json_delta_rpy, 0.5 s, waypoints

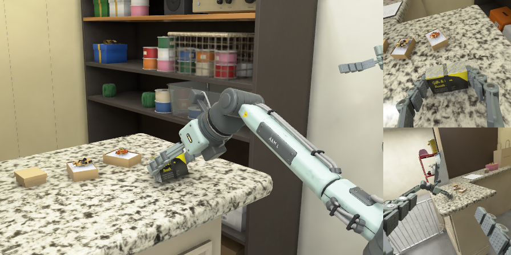R 392 1 1143, 34 94 -7, 84 -34 -42, 116. L 549 489 938, 77 1 -63, 1 -100 0, 75. Camera -69 1002 1218, 71 -66 -24, -68 -73 1

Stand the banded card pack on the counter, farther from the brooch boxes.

{"right": {"position": {"x": -0.1, "y": -0.1, "z": 0.1}}, "left": {"position": {"x": -7.0, "y": 11.7, "z": 27.7}, "grip": 0.61}}
